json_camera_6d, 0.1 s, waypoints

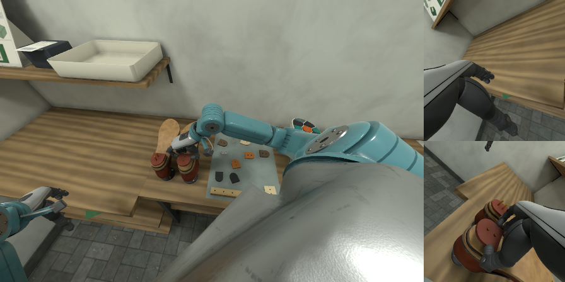R -105 67 552, 0 67 74, -99 -11 9, 29, tips 16 17 107, 16 78 108, 6 44 63. L -426 200 411, 0 65 76, 67 56 -48, 96, tips 15 12 123, 21 -106 124, 4 -106 125. Base. Head -42 49. Camera 628, 0 -65 -76
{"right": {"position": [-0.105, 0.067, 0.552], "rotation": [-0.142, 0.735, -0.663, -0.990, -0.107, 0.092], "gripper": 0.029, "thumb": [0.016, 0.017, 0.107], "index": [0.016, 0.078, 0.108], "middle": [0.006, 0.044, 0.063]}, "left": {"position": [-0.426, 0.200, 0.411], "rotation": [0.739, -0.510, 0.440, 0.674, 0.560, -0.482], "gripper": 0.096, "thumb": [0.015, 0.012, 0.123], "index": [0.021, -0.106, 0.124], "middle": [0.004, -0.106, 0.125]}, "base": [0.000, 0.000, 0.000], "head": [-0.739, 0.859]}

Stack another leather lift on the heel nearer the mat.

{"right": {"position": [-0.104, 0.073, 0.560], "rotation": [-0.150, 0.735, -0.661, -0.989, -0.113, 0.098], "gripper": 0.014, "thumb": [0.015, 0.028, 0.104], "index": [0.018, 0.066, 0.105], "middle": [0.006, 0.044, 0.063]}, "left": {"position": [-0.426, 0.200, 0.411], "rotation": [0.739, -0.510, 0.440, 0.674, 0.560, -0.482], "gripper": 0.096, "thumb": [0.015, 0.012, 0.123], "index": [0.021, -0.106, 0.124], "middle": [0.004, -0.106, 0.125]}, "base": [0.000, 0.000, 0.000], "head": [-0.737, 0.859]}
